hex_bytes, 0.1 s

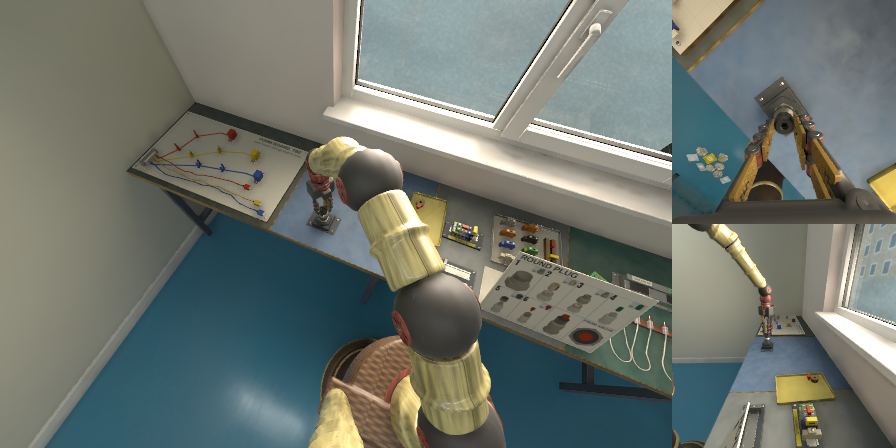R -51 931 561, 0 100 0, 84 0 54, 31. Camera 1050, 0 89 46, 100 0 0

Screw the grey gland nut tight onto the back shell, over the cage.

8028027FB800801813AE8
